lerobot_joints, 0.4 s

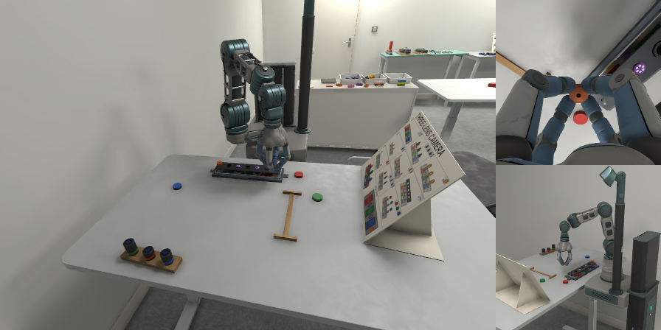R joints 58 -99 5 115 1 60 -134, 399 71 95, 1 0 -100, -99 11 -1, 18, tips 0 -18 157, 19 0 156, 0 19 157, -19 0 157. Torso joints 578. Base. Camera 1165 189 568, -82 -23 -52, -23 97 -7
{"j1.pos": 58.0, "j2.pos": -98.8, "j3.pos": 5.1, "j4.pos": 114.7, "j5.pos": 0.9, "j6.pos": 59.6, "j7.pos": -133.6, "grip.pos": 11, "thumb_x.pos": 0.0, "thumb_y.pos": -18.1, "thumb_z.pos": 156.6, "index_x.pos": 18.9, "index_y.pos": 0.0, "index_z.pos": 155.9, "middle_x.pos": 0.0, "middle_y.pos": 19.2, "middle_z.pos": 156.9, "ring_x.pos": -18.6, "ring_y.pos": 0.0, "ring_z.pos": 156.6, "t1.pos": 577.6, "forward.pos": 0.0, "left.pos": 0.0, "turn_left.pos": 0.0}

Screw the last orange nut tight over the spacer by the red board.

{"j1.pos": 57.4, "j2.pos": -106.6, "j3.pos": -3.9, "j4.pos": 122.9, "j5.pos": -0.3, "j6.pos": 60.8, "j7.pos": -150.1, "grip.pos": 2, "thumb_x.pos": 0.0, "thumb_y.pos": -4.4, "thumb_z.pos": 150.0, "index_x.pos": 1.0, "index_y.pos": 0.0, "index_z.pos": 146.5, "middle_x.pos": 0.0, "middle_y.pos": -1.5, "middle_z.pos": 145.5, "ring_x.pos": 1.7, "ring_y.pos": 0.0, "ring_z.pos": 145.6, "t1.pos": 577.6, "forward.pos": 0.0, "left.pos": 0.0, "turn_left.pos": 0.0}
